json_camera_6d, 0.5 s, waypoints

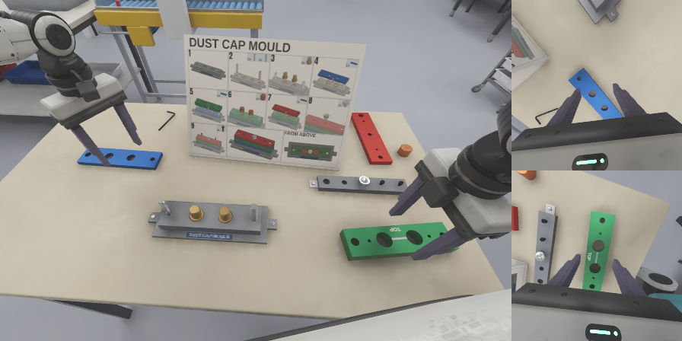R 296 118 428, 0 63 77, 7 77 -63, 78. L -335 -51 549, 0 64 77, -57 63 -52, 78. Base. Camera 467, 0 -63 -77
{"right": {"position": [0.296, 0.118, 0.428], "rotation": [0.997, -0.056, 0.048, 0.074, 0.773, -0.631], "gripper": 0.078}, "left": {"position": [-0.335, -0.051, 0.549], "rotation": [0.820, 0.442, -0.364, -0.573, 0.633, -0.521], "gripper": 0.078}, "base": [0.000, 0.000, 0.000]}

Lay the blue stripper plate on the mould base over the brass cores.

{"right": {"position": [0.296, 0.118, 0.428], "rotation": [0.997, -0.056, 0.048, 0.074, 0.772, -0.631], "gripper": 0.078}, "left": {"position": [-0.378, -0.062, 0.587], "rotation": [0.995, 0.077, -0.066, -0.102, 0.770, -0.630], "gripper": 0.078}, "base": [0.000, 0.000, 0.000]}
